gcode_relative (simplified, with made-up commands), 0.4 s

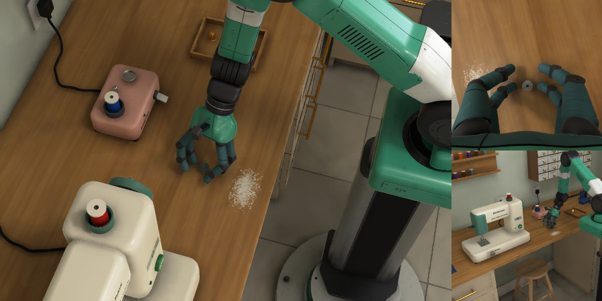R 141 -439 27, 48 -12 -87, -24 -97 0, 37, tips 18 -26 146, 18 26 147, -18 26 146, -18 -26 146. Camera 799 -199 1268, -49 -14 -86, -28 96 1

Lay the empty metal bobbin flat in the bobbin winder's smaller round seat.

G91 G1 X-0.9 Y-0.2 Z-4.8 A0.0 B0.0 C0.0 S37.1
